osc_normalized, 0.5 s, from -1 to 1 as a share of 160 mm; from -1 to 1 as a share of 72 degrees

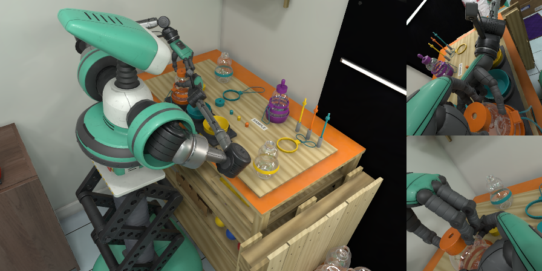R 403 262 1010, -16 93 -34, 98 18 0, 58, tips 16 10 124, 24 82 125, 6 84 125, -10 43 56, -22 42 51. L 399 271 1053, -1 0 -100, -33 95 1, 50, tips 15 -14 124, 24 -79 125, 6 -79 125, -10 -41 63, -21 -39 57. Base. Camera -295 -858 1848, 44 61 -66, 82 -57 2

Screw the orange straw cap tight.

[0.000, 0.000, 0.000, 0.000, 0.000, 0.000, 0.09, 0.000, 0.000, 0.000, 0.000, 0.000, 0.000, 0.000, 0.000, 0.000, 0.000, 0.000, 0.000, 0.000, 0.000, 0.000, 0.012, 0.002, -0.001, 0.001, -0.004, 0.692, -0.05, 0.000, 0.000, 0.000, 0.000, 0.000, 0.000, 0.000, 0.000, 0.000, 0.000, 0.000, 0.013, -0.002, 0.000, 0.010, 0.000, 0.000, 0.000]
